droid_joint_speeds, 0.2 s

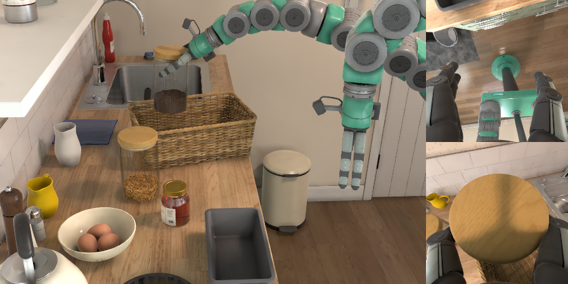R joints 32 17 -14 5 16 17 92, 959 -334 280, 81 -8 -58, -10 -99 0, 89, tips 0 -52 146, 12 52 147, -12 56 147. L joints -9 4 -2 18 3 32 92, 520 120 244, 0 0 -100, -14 -99 0, 126, tips 0 75 145, 12 -74 147, -12 -74 147. Camera 717 1039 745, 8 -89 -45, -100 -9 0

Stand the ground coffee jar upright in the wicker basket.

[-0.06, 0.09, 0.05, -0.10, -0.40, 0.06, 0.29, 0.41, 0.000, 0.000, 0.000, 0.000, 0.000, 0.000, 0.000, 0.000, 0.000, 0.00, 0.00, 0.00, 0.00, 0.00, 0.00, 0.00, 0.00, 0.000, 0.000, 0.000, 0.000, 0.000, 0.000, 0.000, 0.000, 0.000]
